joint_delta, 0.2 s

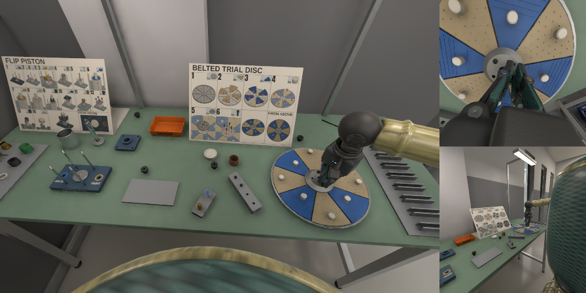R joints 98 56 79 130 -96 -86 111, 583 -207 56, 10 -7 -99, -60 -80 0, 8. Torso joints 602. Base. Head 17 47. Camera 127 22 601, 66 20 -73, 29 -96 0

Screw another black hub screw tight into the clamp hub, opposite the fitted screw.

R491495505495510476718492 T503 B500500500 E500500
